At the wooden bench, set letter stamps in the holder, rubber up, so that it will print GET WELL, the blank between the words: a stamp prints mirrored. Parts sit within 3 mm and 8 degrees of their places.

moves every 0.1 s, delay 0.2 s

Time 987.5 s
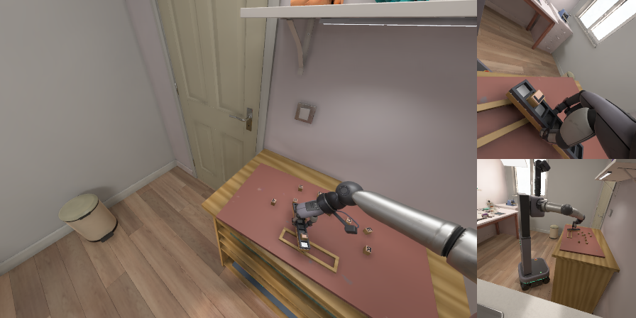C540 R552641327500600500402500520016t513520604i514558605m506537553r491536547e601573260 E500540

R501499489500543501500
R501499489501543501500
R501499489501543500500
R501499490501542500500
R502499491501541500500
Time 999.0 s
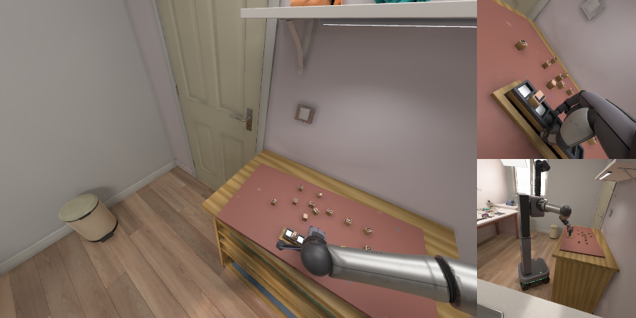C540 R556648314509599509554487583016t512519604i512558605m506537553r491536547e601576260 E500540

R497500498
R497500498
R497500498
hold
hold
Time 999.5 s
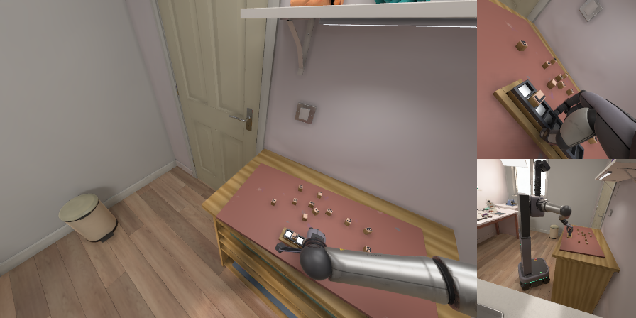C540 R556648313510599510554486583016t513520604i512558605m506537553r491536547e601576260 E500540

R499499499
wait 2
R499499500498500501500
R500500501496500503500
R501501502494500504500
R501501502493500505500
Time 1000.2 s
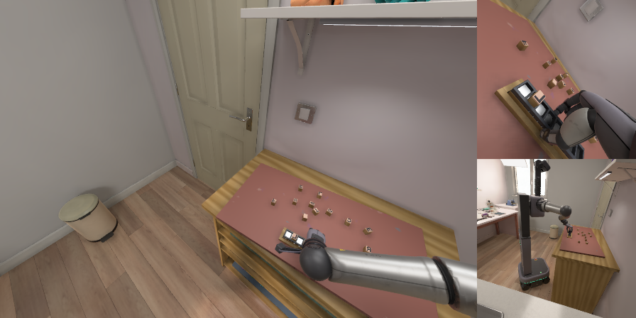C540 R555648313509599509554488583016t513520604i512558605m506537553r491536547e601576260 E500540

R500502502494500505500
R500502502495500504500
R500502501
R500502501
R499501500499500500500
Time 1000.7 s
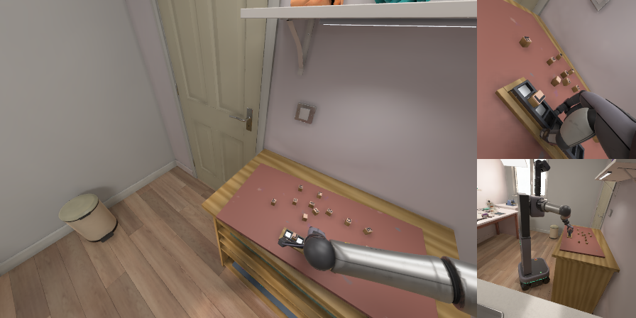C540 R556650313502600500555498584016t513520604i512558605m506537553r491536547e602576258 E500540

R499501499
hold
hold
hold
R499500500t501511498i502490498
Rt499500500i500499500
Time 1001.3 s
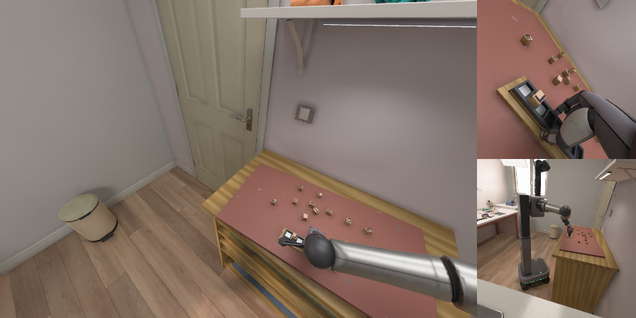C540 R556650313502600499555500584016t513520604i512558605m506537553r491536547e602576258 E500540

Rt500498500i500501500
Rt500497500i500503500
Rt500497500i500503500
Rt500492500i500508500m500499502r500499502
Rt500491500i500510500m500500505r500499504
Rt500493500i500509500m500499506r500499504
